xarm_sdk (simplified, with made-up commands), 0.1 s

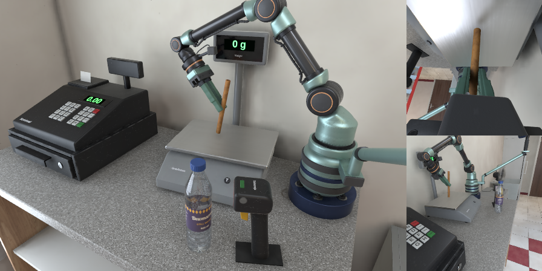R 314 -115 211, -61 22 -76, -34 -94 0, 13. Camera 182 692 530, 20 -87 -46, -97 -23 0
arm.set_servo_cartesian([314.1, -114.7, 211.0, -180.0, 40.8, -20.0])
arm.set_gripper_position(141)

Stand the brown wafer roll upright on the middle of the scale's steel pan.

arm.set_servo_cartesian([307.7, -111.9, 207.2, -180.0, 46.3, -20.0])
arm.set_gripper_position(138)
